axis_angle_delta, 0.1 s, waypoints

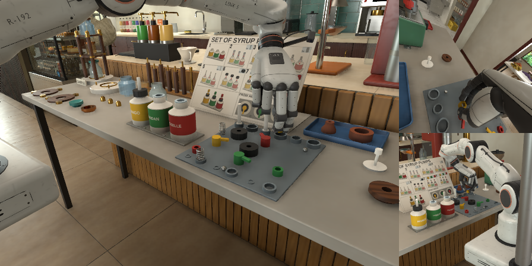R 650 -365 69, 0 0 -100, -85 -52 0, 14, tips 21 48 176, 34 83 177, 9 84 177, -14 58 84, -30 57 76. Base. Camera 19 -576 338, 73 55 -41, 59 -81 -4

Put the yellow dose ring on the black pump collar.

position: -1.1 8.8 4.5; rotation: 0.02 -0.01 1.00 10.5; gripper: 0.0; thumb: 0.1 1.0 -0.2; index: -0.1 -0.4 -0.1; middle: -0.1 -0.5 -0.2; ring: -0.1 0.1 -0.3; little: 0.0 0.1 -0.3
base: 0.0 0.0 0.0
